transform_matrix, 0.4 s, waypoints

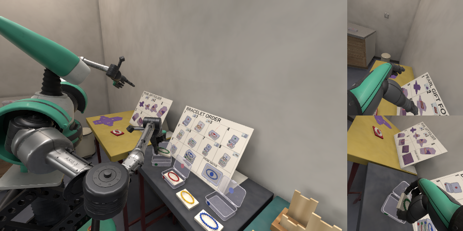R 479 -40 88, 14 3 -99, 33 94 7, 30, tips 15 15 124, 15 74 125, 6 45 63, -10 43 55, -22 42 50. L 393 412 354, 71 41 -58, 50 -87 0, 96, tips 15 12 123, 21 -106 124, 4 -106 125, -13 -107 122, -28 -104 102. Base. Camera 293 -753 521, 34 88 -32, 94 -35 3
right matrix: -0.935 0.329 0.136 0.479 0.335 0.942 0.030 -0.040 -0.118 0.073 -0.990 0.088; gripper: 0.030; thumb: 0.015 0.015 0.124; index: 0.015 0.074 0.125; middle: 0.006 0.045 0.063; ring: -0.010 0.043 0.055; little: -0.022 0.042 0.050
left matrix: 0.499 0.502 0.707 0.393 0.289 -0.865 0.410 0.412 0.817 0.000 -0.577 0.354; gripper: 0.096; thumb: 0.015 0.012 0.123; index: 0.021 -0.106 0.124; middle: 0.004 -0.106 0.125; ring: -0.013 -0.107 0.122; little: -0.028 -0.104 0.102
base: 0.000 0.000 0.000

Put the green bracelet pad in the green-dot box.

right matrix: -0.940 0.313 0.136 0.478 0.320 0.947 0.032 -0.039 -0.119 0.073 -0.990 0.078; gripper: 0.015; thumb: 0.015 0.031 0.121; index: 0.017 0.060 0.122; middle: 0.007 0.045 0.063; ring: -0.010 0.044 0.055
left matrix: 0.498 0.502 0.707 0.393 0.289 -0.865 0.410 0.412 0.817 0.000 -0.576 0.354
